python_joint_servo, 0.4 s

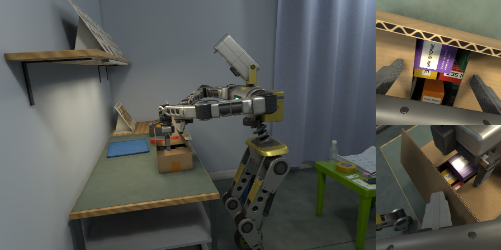R joints 92 65 -101 122 96 -35 -14, 423 -116 172, 30 67 -69, 91 -42 -1, 0. L joints 86 -5 -92 52 88 -86 57, 516 -53 112, 0 0 -100, 0 -100 0, 110. Torso joints 408. Base. Camera 598 1318 556, -14 -96 -23, -98 16 -6
right.servo_j([1.597, 1.137, -1.765, 2.137, 1.672, -0.619, -0.237])
right.gripper.move(0.000)
left.servo_j([1.505, -0.086, -1.606, 0.910, 1.535, -1.509, 0.999])
left.gripper.move(0.110)
torso.move(0.408)
base.move(0.000, 0.000, 0.000)

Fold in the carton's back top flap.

right.servo_j([1.448, 1.058, -1.732, 1.952, 1.825, -0.530, -0.538])
left.servo_j([1.555, -0.062, -1.567, 0.946, 1.557, -1.564, 1.008])
base.move(0.000, 0.000, 0.001)
